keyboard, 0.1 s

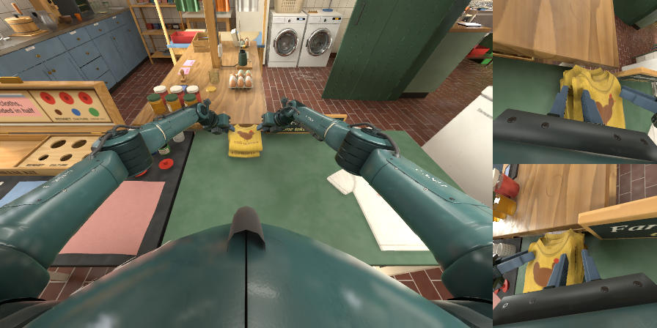R 73 478 618, -49 73 47, 87 41 27, 26. L -79 484 616, 47 74 49, 88 -41 -23, 26. Base. Head 0 50. Camera 549, 0 77 64, 100 0 0

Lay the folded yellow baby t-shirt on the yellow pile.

R> d5 r4 s3 L> a5 r4 s3
